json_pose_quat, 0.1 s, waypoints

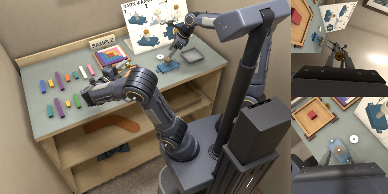R 503 -4 959, 24 41 -88, 87 -49 0, 56. L 390 283 1046, 54 -84 2, 14 12 98, 30. Camera -449 482 1742, 65 -22 -73, -37 -93 -5
{"right": {"position": [0.503, -0.004, 0.959], "rotation": [0.122, -0.837, -0.489, -0.212], "gripper": 0.056}, "left": {"position": [0.390, 0.283, 1.046], "rotation": [0.701, 0.651, 0.258, 0.137], "gripper": 0.030}}

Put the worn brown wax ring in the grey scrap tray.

{"right": {"position": [0.504, 0.001, 0.959], "rotation": [0.123, -0.835, -0.492, -0.212]}, "left": {"position": [0.426, 0.257, 1.059], "rotation": [0.759, 0.587, 0.242, 0.146], "gripper": 0.020}}
